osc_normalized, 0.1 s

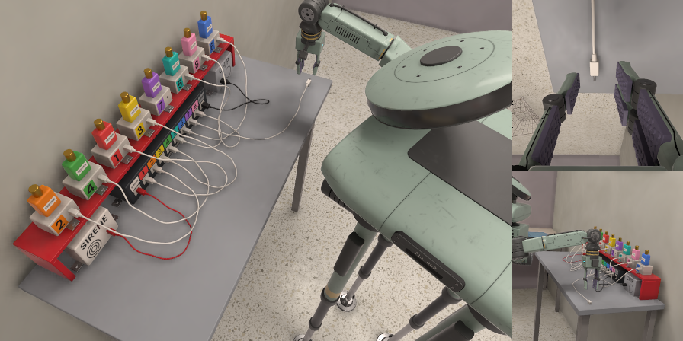R 649 -300 86, 7 -14 -99, 91 42 1, 39. Base. Camera -11 538 894, 45 -40 -80, -67 -74 0

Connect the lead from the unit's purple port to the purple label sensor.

[-0.002, -0.018, -0.034, 0.002, 0.001, -0.013, 0.15, 0.000, 0.000, 0.000]
